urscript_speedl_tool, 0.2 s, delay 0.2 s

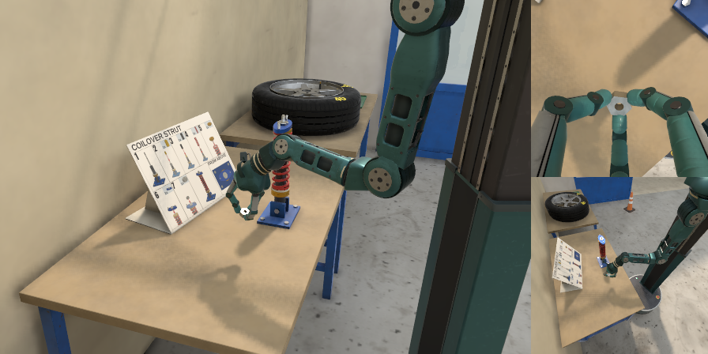R -41 607 1121, -17 97 20, 97 20 -16, 21, tips 0 -19 152, 16 9 152, -17 10 152. Base. Camera 1450, 1 41 91, 100 -2 0

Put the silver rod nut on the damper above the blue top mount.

speedl(in_tool([0.160, 0.001, -0.163, 0.25, 0.21, -0.04]), a=5)
rq_move(243)
set_thumb([0.000, 0.000, 0.000])
set_index([0.000, 0.000, 0.000])
set_middle([0.000, 0.000, 0.000])
set_base([0.000, 0.000, 0.00])
